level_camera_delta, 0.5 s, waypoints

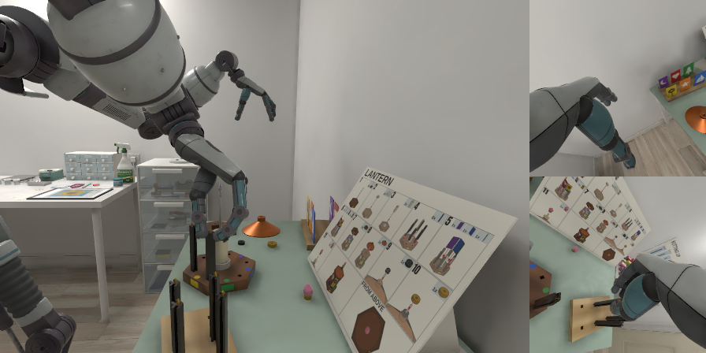R -88 185 478, -11 92 -38, 96 -1 -30, 17, tips 21 39 153, 33 77 155, 9 77 155. L -42 -28 1228, 0 100 0, -100 0 -7, 119, tips 21 14 152, 30 -130 154, 6 -130 154. Base. Camera 371, 0 18 98, 100 -2 0

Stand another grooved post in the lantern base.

R509501450501433501501t500500500i501500500 L500500500500500500500 B500500500
